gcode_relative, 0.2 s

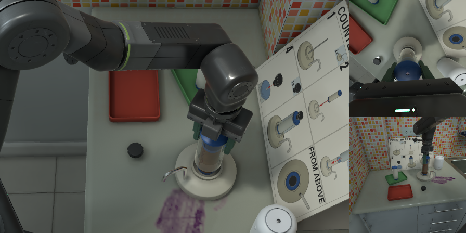R 574 -106 152, -1 0 -100, 54 -84 0, 58. Camera 181 -508 1122, 31 43 -85, 86 -50 6

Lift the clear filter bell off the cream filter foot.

G91 G1 X0.4 Y-0.5 Z38.0 A0.0 B0.0 C0.0 S48.1
